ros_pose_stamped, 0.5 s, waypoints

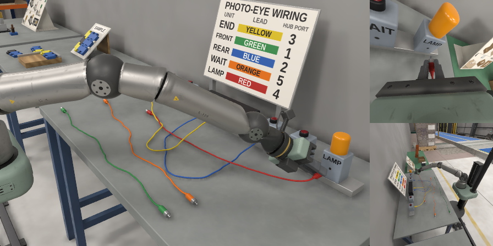R 718 -574 66, 66 -47 -58, -4 -80 60, 14. Base. Camera -7 -968 573, 54 72 -44, 80 -60 0
pose: {position: {x: 0.7179, y: -0.5738, z: 0.0660}, orientation: {x: 0.884, y: 0.093, z: 0.344, w: 0.302}}
gripper: {position: 0.0137}
base: {forward: 0.0000, left: 0.0000, turn_left: 0.000}

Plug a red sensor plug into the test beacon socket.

pose: {position: {x: 0.7279, y: -0.5730, z: 0.0563}, orientation: {x: 0.878, y: 0.118, z: 0.352, w: 0.301}}
gripper: {position: 0.0000}
base: {forward: 0.0000, left: 0.0001, turn_left: 0.000}
